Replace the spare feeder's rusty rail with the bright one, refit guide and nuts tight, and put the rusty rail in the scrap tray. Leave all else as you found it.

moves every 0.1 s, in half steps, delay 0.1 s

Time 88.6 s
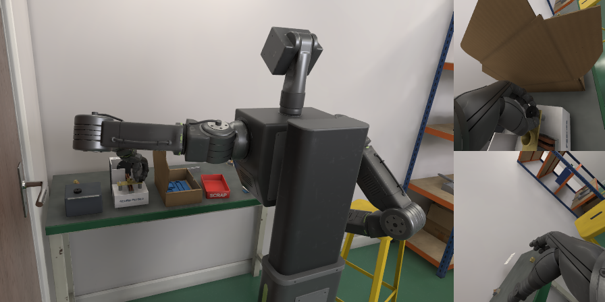C520 R585640558436494576576496564080t513490603i518589604m503590605r489590602l476588586e636616457 L429638540499600499475498403016t512475604i520447605m506445605r492466550l482466545e423568449

L501498502502410499500t503481493i499510496m499510496r500499498l500499498
L501498502503444501500t504483494i499509497m499508497
L500496500503474501500t504484495i498508498r500499499
Li498507498l500499499
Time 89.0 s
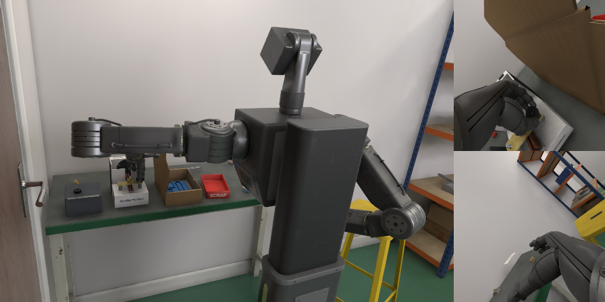C520 R584640558436494576576496564080t513490603i518589604m503590605r489590602l476588586e636615457 L429638541500600500521500402016t512476604i520448605m505446605r492466548l482466543e423569448

L500498500t503484495r500499499
Lt503485495i499508497m500507497
L500496500500506500500t501492498i499504499m500504499
L502494499500518500500t499500500i500500501m500499500r500500501
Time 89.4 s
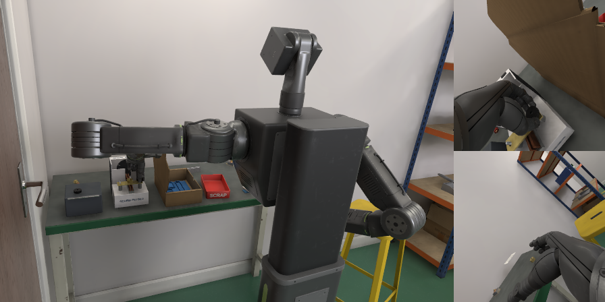C520 R584640558436494576576496564080t513490603i518589604m503590605r489590602l476588586e636615457 L429638541500600500523500403017t513476604i520447605m505446605r492465547l482465543e423570448

L502492499498542501500t500501500i500499500
L502490499498572501500t500501500i500499500m500498500
L502486499498594501500t500501500i500498499m500498500
L502480499500612500500t500502500i500498500m500497500
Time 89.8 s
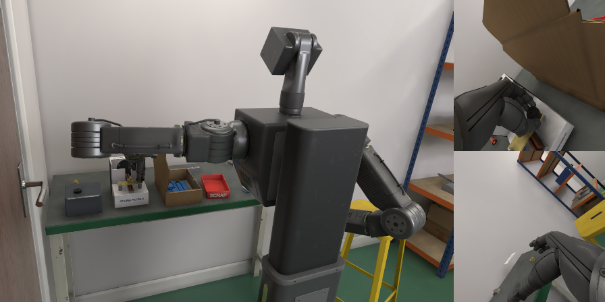C520 R584640558436494576576496564080t513490603i518589604m503590605r489590602l476588586e636615457 L429637540500600499495499400021t513478604i520444606m505444605r492465548l482465543e423569448

L502478499502622499500t500503500i500498500m500497500
L504482500501632497500i500498500m500498500
L505490502503638496500m500499500r500501502l500500502e496502595
L505496502501630497500r500502503l500502504
